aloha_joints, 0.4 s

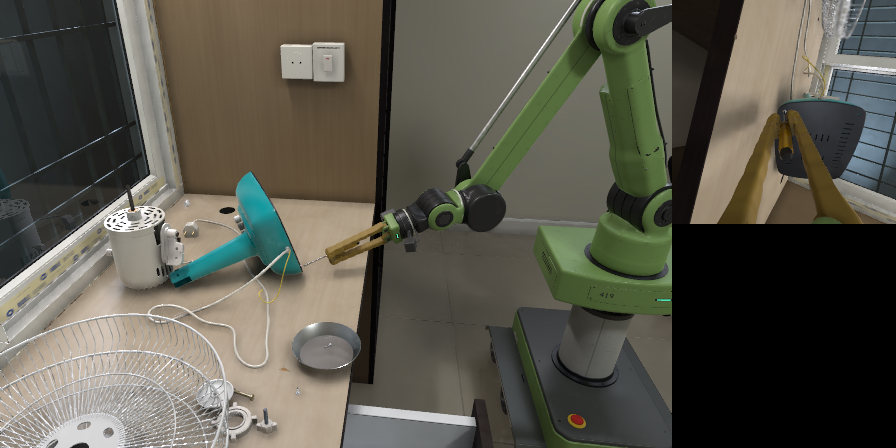R joints 68 29 147 -6 21 78, 340 -772 48, 31 -88 -36, 42 -21 88, 10. Torso joints 14. Camera 1252 -644 606, -88 -12 -46, -13 99 0
[1.192, 0.500, 2.569, -0.098, 0.363, 1.354, 0.10, 0.014]

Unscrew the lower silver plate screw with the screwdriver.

[1.194, 0.488, 2.551, -0.085, 0.369, 2.123, 0.00, 0.014]
